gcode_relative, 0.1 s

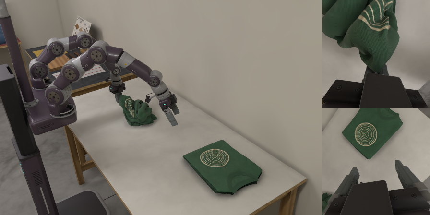R 495 -564 317, 29 -25 -92, -65 -76 0, 94. L 492 107 122, -1 0 -100, -99 -14 1, 9. Base. Camera -229 -1668 1137, 44 75 -50, 84 -54 -6

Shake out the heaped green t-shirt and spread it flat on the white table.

T2 G91 G1 X-0.4 Y-4.2 Z13.4 A0.1 B-0.1 C4.1 S4.3
